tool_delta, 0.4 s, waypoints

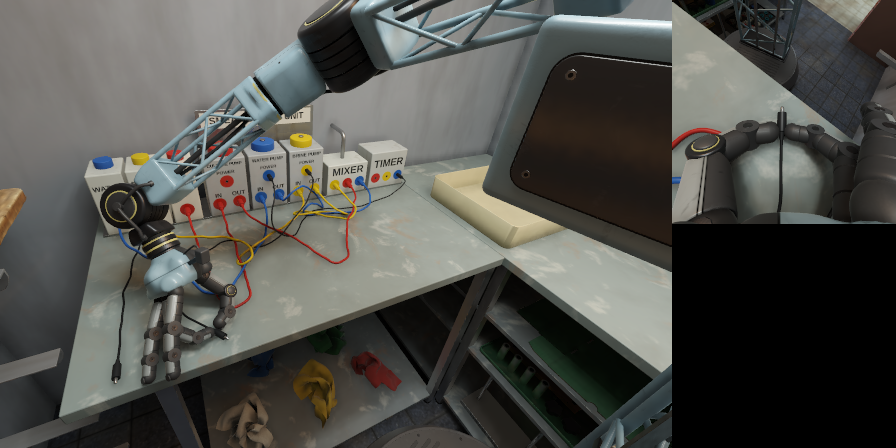R -196 523 377, 54 73 -42, -48 -14 -86, 6, tips 0 -18 157, 30 106 171, 0 11 160, -30 117 163. Camera 1332, 4 56 83, 100 -7 0

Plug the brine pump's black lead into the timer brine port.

R543499528501501501494t500523485i500494503m500467473r500488508
